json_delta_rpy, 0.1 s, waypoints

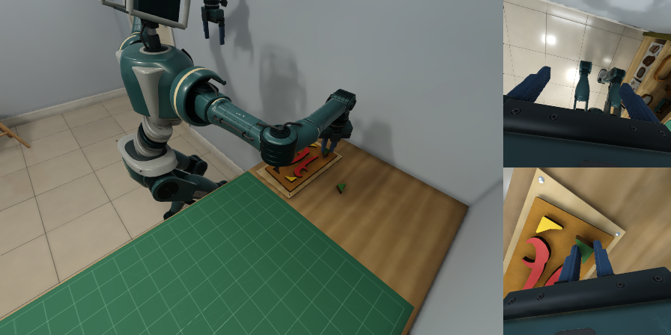R 383 -527 45, 11 3 -99, 71 -70 6, 22. L 394 185 270, 0 0 -100, 0 -100 0, 110. Base. Camera -291 -803 578, 50 51 -70, 73 -68 4

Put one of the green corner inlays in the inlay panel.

{"right": {"position": {"x": -1.3, "y": -0.6, "z": -9.3}, "rotation": {"roll": -0.2, "pitch": 0.2, "yaw": -0.2}, "grip": 0.17}, "base": {"forward": 0.3, "left": -0.2, "turn_left": 0.0}}
